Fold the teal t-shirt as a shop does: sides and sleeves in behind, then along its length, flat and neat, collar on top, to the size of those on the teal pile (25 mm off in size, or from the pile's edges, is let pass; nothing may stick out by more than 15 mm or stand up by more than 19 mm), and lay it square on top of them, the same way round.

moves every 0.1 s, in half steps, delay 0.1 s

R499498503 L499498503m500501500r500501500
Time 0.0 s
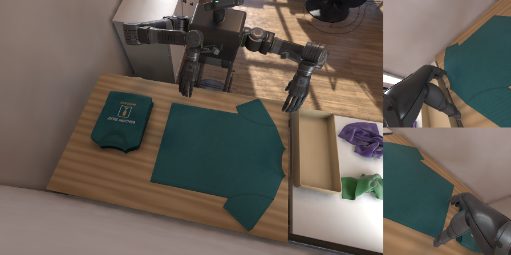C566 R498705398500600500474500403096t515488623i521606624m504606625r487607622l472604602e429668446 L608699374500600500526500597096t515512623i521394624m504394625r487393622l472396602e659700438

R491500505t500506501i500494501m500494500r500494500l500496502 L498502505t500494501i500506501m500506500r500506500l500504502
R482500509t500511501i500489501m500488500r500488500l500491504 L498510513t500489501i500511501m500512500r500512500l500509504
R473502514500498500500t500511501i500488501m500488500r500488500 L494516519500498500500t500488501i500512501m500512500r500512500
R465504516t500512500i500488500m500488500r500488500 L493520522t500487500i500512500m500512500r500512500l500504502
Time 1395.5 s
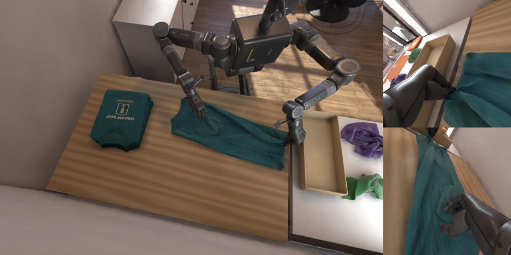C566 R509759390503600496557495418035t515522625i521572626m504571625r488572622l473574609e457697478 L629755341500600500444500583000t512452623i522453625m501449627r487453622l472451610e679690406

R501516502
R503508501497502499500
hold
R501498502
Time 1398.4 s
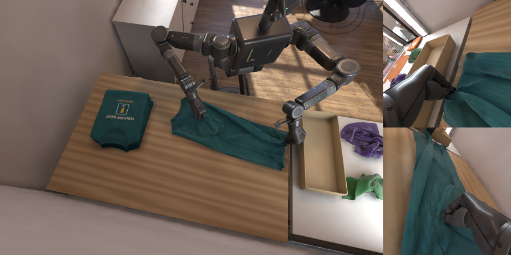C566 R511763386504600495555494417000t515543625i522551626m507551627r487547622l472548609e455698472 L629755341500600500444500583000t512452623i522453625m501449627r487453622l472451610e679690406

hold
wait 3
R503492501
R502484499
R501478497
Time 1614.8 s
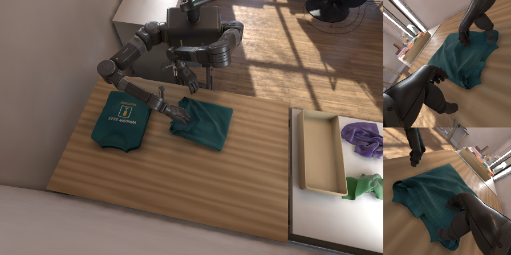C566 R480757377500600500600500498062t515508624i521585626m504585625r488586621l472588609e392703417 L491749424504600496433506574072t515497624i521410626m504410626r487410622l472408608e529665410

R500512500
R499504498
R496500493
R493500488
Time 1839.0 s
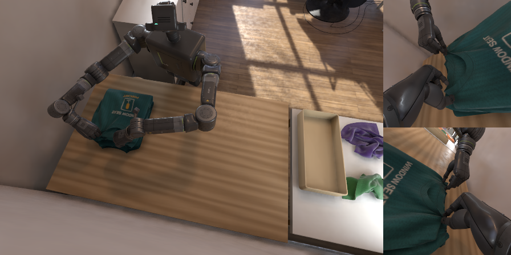C566 R374742346506600497587494451000t515538626i517552626m506545563r490543556l478542551e367717428 L410745338495600500600505507017t515475624i515431625m506456575r490459566l479461559e514698349

L501500502
Li500499500
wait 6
Lt500495500i500504500
hold
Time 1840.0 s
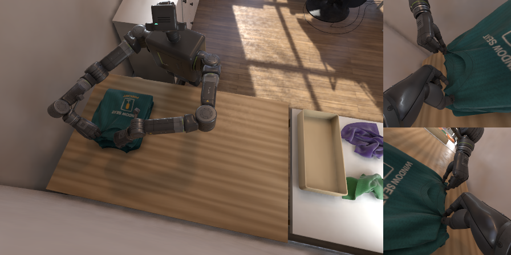C566 R374742346506600497587494451000t515538626i517552626m506545563r490543556l478542551e367717428 L410746338495600500600505507017t515475624i515431625m506456575r490459566l479461559e514699349

Lt500495500i500504500
Lt500496500i500505500
Lt500496500
Lt500496500i500505500
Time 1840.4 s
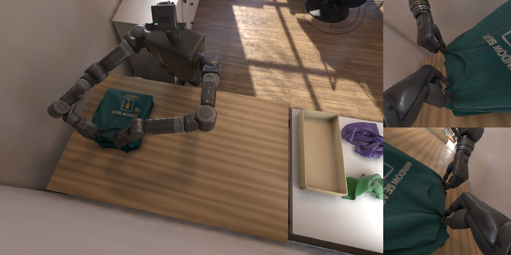C566 R374742346506600497587494451000t515538626i517552626m506545563r490543556l478542551e367717428 L410746338495600500600505507009t515470624i515435625m506457575r490459566l479461559e514699349

Lt500496500i500505500
Lt500495500i500505500
Lt500495500i501506500
Lt500495500i501506500
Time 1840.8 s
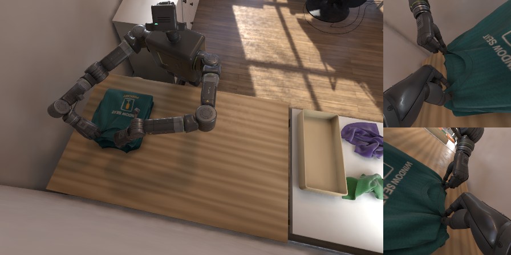C566 R374742346506600497587494451000t515538626i517552626m506545563r490543556l478542551e367717428 L410746338495600500600505507002t515465625i516440626m506457575r490459566l479461559e514699349

Lt500495500i501506500
Lt500494499i501506499
Lt500493499i501507498
Lt500493499i501507498
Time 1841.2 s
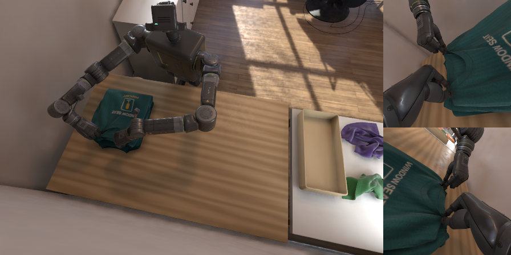C566 R374742346506600497587494451000t515538626i517552626m506545563r490543556l478542551e367717428 L410746338495600500600505507000t515461625i517446626m506457575r490459566l479461559e514699349

Lt500495499i500503499
Lt500493497i501508497m500500498r500500499
Lt501489496i502512496m500500497r500500497l501500497
Lm500500497
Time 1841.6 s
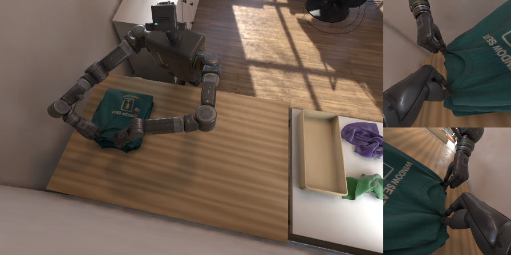C566 R374742346506600497587494451000t515538626i517552626m506545563r490543556l478542551e367717428 L410746338495600500600505507000t515460625i516446626m506456574r490459565l479461559e514699349

Lm500500497r500500497
Lm500500497r500500497l501500497
Lm500500497
Lm500500497r500500497
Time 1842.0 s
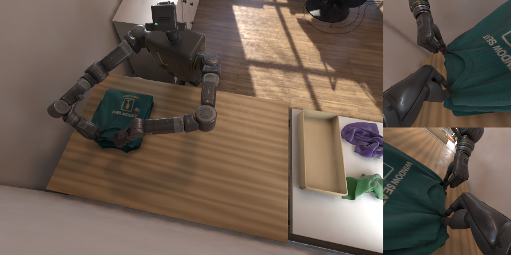C566 R374742346506600497587494451000t515538626i517552626m506545563r490543556l478542551e367717428 L410746338495600500600505507000t515460625i517447626m506456569r490460560l480461554e514699349

Lm501500497r500499497l500499498
Lm501500497
Lm500500497r500499498l500499498
Lm500500497r499499498
Lm500499498l500499499
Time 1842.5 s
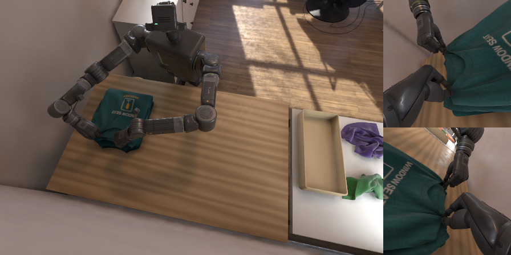C566 R374742346506600497587494451000t515538626i517552626m506545563r490543556l478542551e367717428 L410746338495600500600505507000t515460625i517447626m507456565r490459558l479460552e514699349

Lm500499498
Lm500499499r500499499
Ll500499499
Lr500499499
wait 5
R502498499 L501494502
R501498497 L500488500
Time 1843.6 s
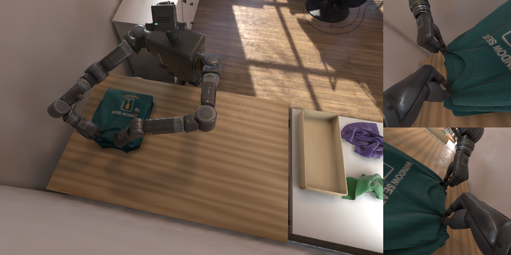C566 R374742346506600497587494451000t515538626i517552626m506545563r490543556l478542551e367717428 L410746338495600500600505507000t515460625i517447626m507455563r490457556l478458551e514699349

R500498496 L502486499
R500498496 L502486499
R502498495 L501488497
R503498496 L499490498
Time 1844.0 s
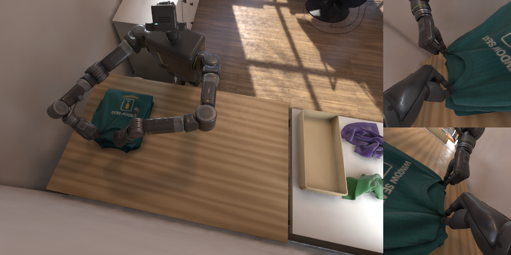C566 R374742345506600497587494451000t515538626i517552626m506545563r490543556l478542551e368715427 L410744337495600500600505507000t515460625i517447626m507455563r490457556l478458551e514698349

R501498497 L499494498
R500500496 L501494497
R500500496 L501496497
R500498496 L501498497
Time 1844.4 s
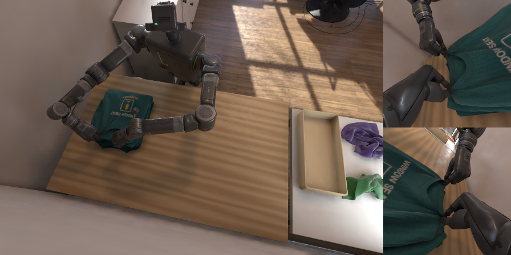C566 R374742343506600497587494451000t515538626i517552626m506545563r490543556l478542551e369714425 L410743337495600499600505507000t515460625i517447626m507455563r490457556l478458551e514698349

R500498496 L500498496
R500500496 L499498494
R500502496 L499498494
R500500496 L500498496
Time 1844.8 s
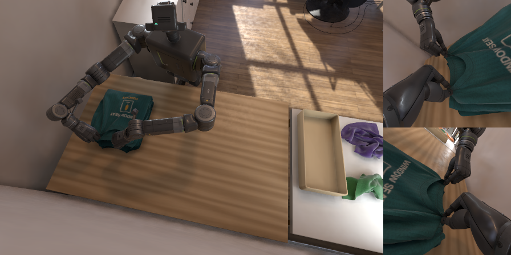C566 R373742342506600497587494451000t515538626i517552626m506545563r490543556l478542551e371713424 L409743335495600500600505507000t515460625i517447626m507455563r490457556l478458551e513698349

R500500496 L499498494e489496501
R500500496 L499498494
hold
hold
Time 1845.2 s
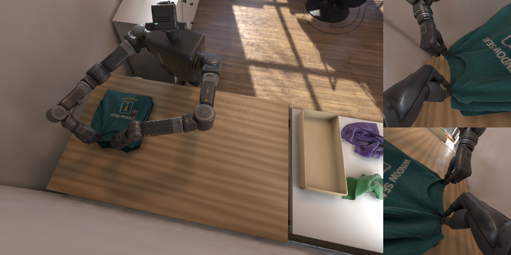C566 R373743340506600497587493451000t515538626i517552626m506545563r490543556l478542551e373711422 L409743334495600500600505507000t515460625i517447626m507455563r490457556l478458551e512697349

hold
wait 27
R501502502 L501502502500498500500
R501506502500502500500 L503506501
R502508504500504500500 L503508501500496500500
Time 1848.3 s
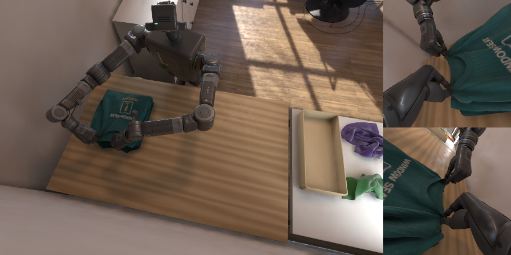C566 R373743340506600497587494451000t515538626i517552626m506545563r490543556l478542551e373711421 L409743334495600499600505507000t515460625i517447626m507455563r490457556l478458551e512697349

R500510504501504502500 L503508501500494500500
R499508503 L501508502500494500500
R501506502501502502500 L503508501500496500500
hold
